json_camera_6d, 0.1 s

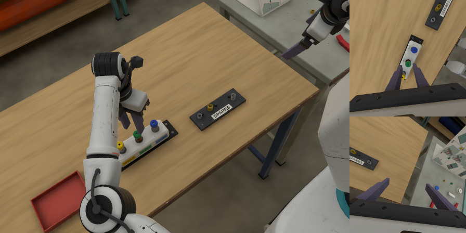R 382 -240 895, -8 10 99, 60 -79 13, 128. L -121 29 859, 9 54 84, 91 29 -28, 36. Base. Camera 860, -9 -53 -84
{"right": {"position": [0.382, -0.240, 0.895], "rotation": [-0.800, -0.600, 0.002, 0.596, -0.793, 0.128], "gripper": 0.128}, "left": {"position": [-0.121, 0.029, 0.859], "rotation": [0.394, -0.792, 0.467, 0.915, 0.289, -0.282], "gripper": 0.036}, "base": [0.000, 0.000, 0.000]}

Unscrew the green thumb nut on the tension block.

{"right": {"position": [0.381, -0.240, 0.895], "rotation": [-0.800, -0.600, 0.001, 0.595, -0.793, 0.128], "gripper": 0.128}, "left": {"position": [-0.118, 0.043, 0.880], "rotation": [0.393, -0.792, 0.467, 0.915, 0.287, -0.283], "gripper": 0.036}, "base": [0.000, 0.000, 0.000]}
